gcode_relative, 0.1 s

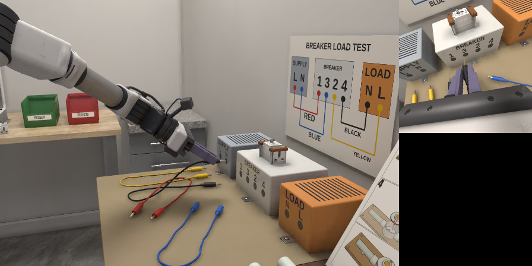R 784 -340 108, 69 -43 -58, -52 -85 0, 12. Camera 213 -1001 401, 61 75 -25, 78 -63 -1

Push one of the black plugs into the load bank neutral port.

G91 G1 X-5.3 Y-7.3 Z23.8 A0.1 B0.1 C0.8 S0.0
